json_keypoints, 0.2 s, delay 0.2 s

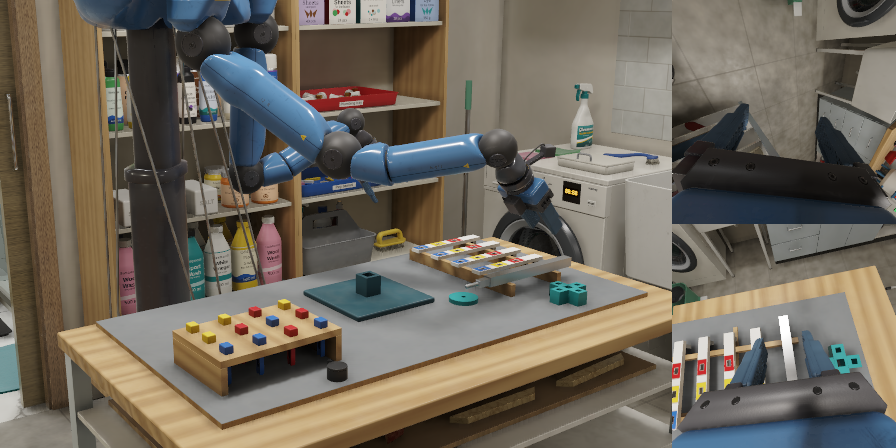R 787 -185 143, 46 46 -76, 71 -71 0, 50. L 399 413 74, 44 27 -85, 78 35 52, 94. Base. Camera 664 -2008 612, -16 95 -26, 99 17 0
{"right": {"points": [732.3, -239.3, 234.6, 762.2, -159.9, 142.8, 811.7, -209.4, 142.8]}, "left": {"points": [346.1, 379.8, 176.1, 443.7, 432.8, 103.2, 354.8, 392.6, 44.2]}, "base": [0.0, 0.0, 0.000]}

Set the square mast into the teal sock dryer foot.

{"right": {"points": [732.4, -239.6, 206.0, 762.3, -160.2, 114.2, 811.8, -209.8, 114.2]}, "left": {"points": [345.7, 379.1, 146.8, 443.3, 432.0, 73.8, 354.4, 391.9, 14.8]}, "base": [-0.2, 0.1, 0.000]}
